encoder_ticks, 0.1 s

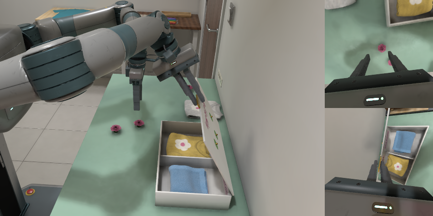R joints 116 22 -102 95 -98 76 -16, 733 -63 283, 55 0 -84, -84 0 -55, 13. L joints 100 41 -97 120 96 -86 78, 516 177 112, 0 0 -100, 0 -100 0, 70. Torso joints 600. Base. Camera 639 -818 723, -2 84 -54, 100 4 4
3369,2298,887,3126,932,2910,1869,13,3186,2519,948,3412,3142,1067,2935,70,600,0,0,2048

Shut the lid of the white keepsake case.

3371,2317,877,3221,880,2909,1954,12,3186,2518,948,3412,3142,1067,2935,70,600,0,0,2048
